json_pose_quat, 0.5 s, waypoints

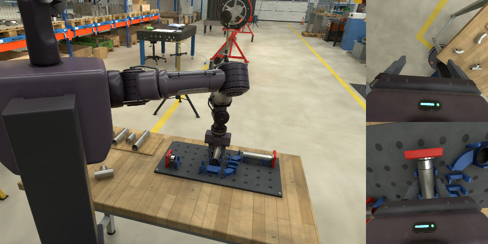R 203 -601 46, 0 0 -100, -56 -83 0, 46. L 441 325 310, 0 0 -100, 0 -100 0, 110. Base. Camera -690 -119 713, 85 -30 -44, -32 -95 3
{"right": {"position": [0.203, -0.601, 0.046], "rotation": [0.000, 0.956, -0.293, 0.000], "gripper": 0.046}, "left": {"position": [0.441, 0.325, 0.310], "rotation": [0.001, -1.000, 0.000, 0.001], "gripper": 0.110}, "base": [0.000, 0.000, 0.000]}

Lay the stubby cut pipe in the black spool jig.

{"right": {"position": [0.204, -0.601, 0.067]}}
